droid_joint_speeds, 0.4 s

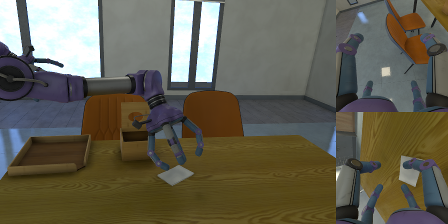R joints 42 12 44 1 -101 -18, 696 -569 72, -2 -63 -78, 72 53 -44, 90, tips 0 -55 179, 54 0 179, 0 55 179, -54 0 179. L joints 0 33 103 77 -62 106, 651 314 158, 68 -45 -58, -21 -88 43, 195, tips 0 110 179, 110 0 179, 0 -110 179, -110 0 179. Camera 143 -1023 469, 69 65 -33, 70 -71 5

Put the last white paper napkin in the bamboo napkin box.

[0.05, 0.01, -0.15, -0.07, 0.09, 0.03, 0.54, 0.000, 0.000, 0.000, 0.000, 0.000, 0.000, 0.000, 0.000, 0.000, 0.000, 0.000, 0.000, 0.00, 0.00, 0.00, 0.00, 0.00, 0.00, 0.00, 0.000, 0.000, 0.000, 0.000, 0.000, 0.000, 0.000, 0.000, 0.000, 0.000, 0.000, 0.000]
